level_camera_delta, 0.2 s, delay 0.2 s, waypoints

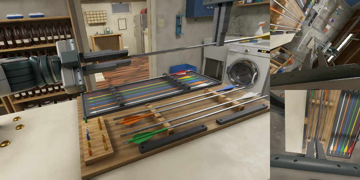R 279 89 539, 0 100 0, -35 1 94, 8. L -35 94 421, 94 0 35, -24 -73 64, 18. Base. Camera 373, -3 42 91, 100 7 0

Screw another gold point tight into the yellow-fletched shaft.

R499500500501499501492 L500500500378500455500 B500500500
